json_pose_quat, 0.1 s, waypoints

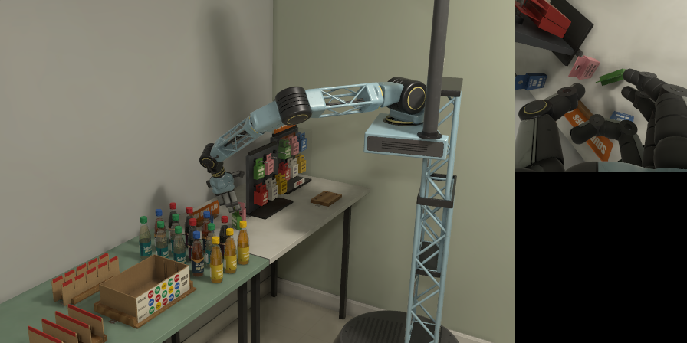R 759 130 924, -12 -46 -88, -39 84 -38, 60, tips 0 -39 176, 30 43 178, 0 45 178, -30 -26 119. Base. Camera -190 2467 1901, 32 -90 -31, -94 -33 0
{"arm": {"position": [0.759, 0.130, 0.924], "rotation": [0.107, 0.183, -0.952, 0.221], "gripper": 0.060, "thumb": [0.000, -0.039, 0.176], "index": [0.030, 0.043, 0.178], "middle": [0.000, 0.045, 0.178], "ring": [-0.030, -0.026, 0.119]}, "base": [0.000, 0.000, 0.000]}

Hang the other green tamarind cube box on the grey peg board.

{"arm": {"position": [0.757, 0.127, 0.880], "rotation": [0.106, 0.182, -0.952, 0.220], "thumb": [0.000, -0.038, 0.176], "middle": [0.000, 0.044, 0.178]}, "base": [0.001, 0.000, 0.000]}
